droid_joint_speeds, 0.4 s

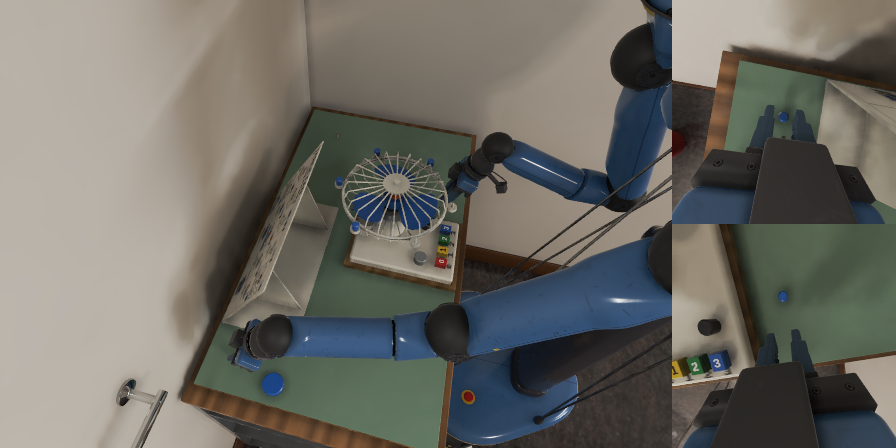R joints 1 -28 136 0 -88 0, 333 -221 884, 34 -1 -94, -2 -100 0, 22. L joints 13 37 52 8 -58 -16, 745 344 866, 53 0 -85, 0 -100 0, 28. Torso joints 705. Base. Camera 455 570 1806, 14 -55 -82, -97 -25 0

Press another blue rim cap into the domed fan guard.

[0.00, 0.00, 0.00, 0.00, 0.00, 0.00, 0.77, 0.00, 0.05, -0.28, 0.02, 0.22, -0.04, 1.00, 0.000, 0.000, 0.000, 0.000]
